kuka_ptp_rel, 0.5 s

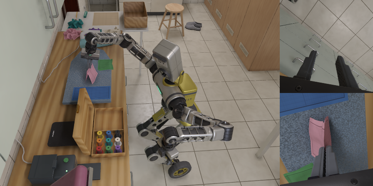R joints 132 31 -105 62 -69 105 -48, 519 -240 177, 19 -4 -98, 96 -21 19, 2. L joints 41 122 -23 110 120 -101 21, 247 468 64, 0 0 -100, -26 97 0, 40. Torso joints 210. Base. Camera 572 1003 1128, -22 -68 -70, -96 29 3

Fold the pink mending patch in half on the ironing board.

R: PTP_REL {A1 1.38, A2 -1.50, A3 0.27, A4 -2.57, A5 -2.50, A6 -1.03, A7 -1.71}
R: GRIP(0.0)
